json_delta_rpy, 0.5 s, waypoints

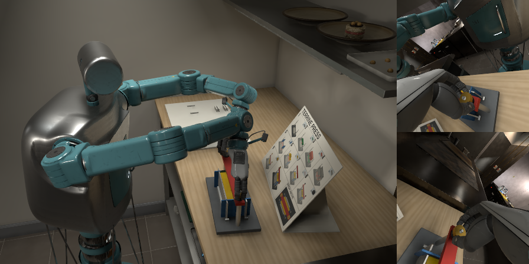R 563 -110 157, 0 0 -100, 0 -100 0, 23, tips 16 27 124, 24 65 125, 6 65 125. L 509 134 155, 0 0 -100, 41 91 0, 22, tips 19 -29 124, 24 -67 125, 5 -65 124. Base. Camera 545 -1025 893, -11 86 -50, 99 12 0

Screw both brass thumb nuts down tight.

{"right": {"position": {"x": 0.4, "y": -0.2, "z": 0.2}, "rotation": {"roll": 0.0, "pitch": -0.2, "yaw": 9.9}, "grip": 0.33, "thumb": {"thumb_x": -3.2, "thumb_y": -5.1, "thumb_z": -0.7}, "index": {"index_x": -0.4, "index_y": 5.7, "index_z": 0.3}, "middle": {"middle_x": -0.1, "middle_y": 5.3, "middle_z": 0.4}}, "left": {"position": {"x": -1.7, "y": 0.3, "z": 0.2}, "rotation": {"roll": 0.2, "pitch": 0.0, "yaw": 9.6}, "grip": 0.33, "thumb": {"thumb_x": -0.2, "thumb_y": 6.0, "thumb_z": 0.3}, "index": {"index_x": 0.0, "index_y": -5.1, "index_z": 0.1}, "middle": {"middle_x": 0.0, "middle_y": -5.9, "middle_z": 0.3}}}
